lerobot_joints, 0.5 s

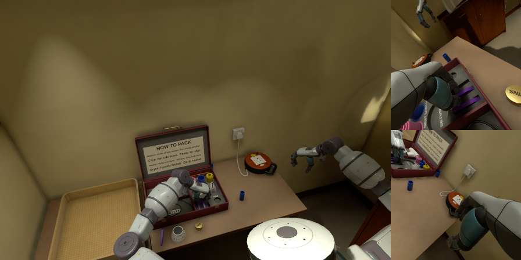R joints 122 83 -70 100 97 -68 -9, 709 -520 226, 1 0 -100, 90 44 1, 58, tips 22 19 153, 30 97 155, 5 97 155. L joints 112 42 -74 91 107 -70 -49, 767 91 58, 0 -2 -100, 5 100 -2, 6, tips 22 -46 154, 30 -74 154, 6 -72 154. Torso joints 274. Base. Camera -149 355 1249, 80 -21 -57, -27 -96 -3
{"right_j1.pos": 122.2, "right_j2.pos": 82.7, "right_j3.pos": -70.1, "right_j4.pos": 99.8, "right_j5.pos": 97.5, "right_j6.pos": -68.4, "right_j7.pos": -8.9, "right_grip.pos": 48, "right_thumb_x.pos": 21.6, "right_thumb_y.pos": 18.7, "right_thumb_z.pos": 153.5, "right_index_x.pos": 29.9, "right_index_y.pos": 96.7, "right_index_z.pos": 154.6, "right_middle_x.pos": 5.4, "right_middle_y.pos": 96.7, "right_middle_z.pos": 154.8, "left_j1.pos": 112.1, "left_j2.pos": 42.2, "left_j3.pos": -74.3, "left_j4.pos": 91.4, "left_j5.pos": 107.2, "left_j6.pos": -69.8, "left_j7.pos": -49.0, "left_grip.pos": 5, "left_thumb_x.pos": 22.4, "left_thumb_y.pos": -46.2, "left_thumb_z.pos": 153.6, "left_index_x.pos": 29.6, "left_index_y.pos": -73.8, "left_index_z.pos": 154.3, "left_middle_x.pos": 5.9, "left_middle_y.pos": -72.2, "left_middle_z.pos": 154.2, "t1.pos": 274.3, "forward.pos": 0.0, "left.pos": 0.0, "turn_left.pos": 0.0}

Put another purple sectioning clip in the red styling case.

{"right_j1.pos": 122.2, "right_j2.pos": 82.7, "right_j3.pos": -70.1, "right_j4.pos": 99.8, "right_j5.pos": 97.5, "right_j6.pos": -68.4, "right_j7.pos": -8.9, "right_grip.pos": 48, "right_thumb_x.pos": 21.7, "right_thumb_y.pos": 18.8, "right_thumb_z.pos": 153.5, "right_index_x.pos": 29.8, "right_index_y.pos": 96.8, "right_index_z.pos": 154.6, "right_middle_x.pos": 5.4, "right_middle_y.pos": 96.8, "right_middle_z.pos": 154.7, "left_j1.pos": 112.1, "left_j2.pos": 42.2, "left_j3.pos": -74.3, "left_j4.pos": 91.4, "left_j5.pos": 107.2, "left_j6.pos": -69.8, "left_j7.pos": -49.0, "left_grip.pos": 7, "left_thumb_x.pos": 22.3, "left_thumb_y.pos": -44.3, "left_thumb_z.pos": 153.7, "left_index_x.pos": 29.6, "left_index_y.pos": -74.8, "left_index_z.pos": 154.3, "left_middle_x.pos": 5.9, "left_middle_y.pos": -73.2, "left_middle_z.pos": 154.2, "t1.pos": 274.3, "forward.pos": 0.0, "left.pos": -0.2, "turn_left.pos": 0.0}
